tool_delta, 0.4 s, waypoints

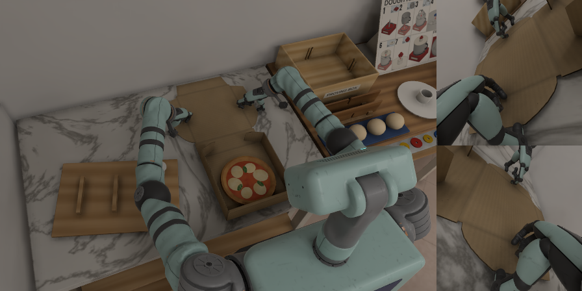R 206 1007 845, 0 100 2, -99 0 11, 30, tips 12 9 92, 13 67 91, 5 36 63. L -45 1007 747, -1 100 2, -65 1 -76, 29, tips 12 -10 92, 13 -68 91, 5 -36 62. Base. Camera 1009, 7 83 56, 100 -9 0

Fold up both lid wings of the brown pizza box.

R502505496510490499484t501507499i501493499m500500497 L503496497490491500484t503495496i500500500m500500499 B500500500
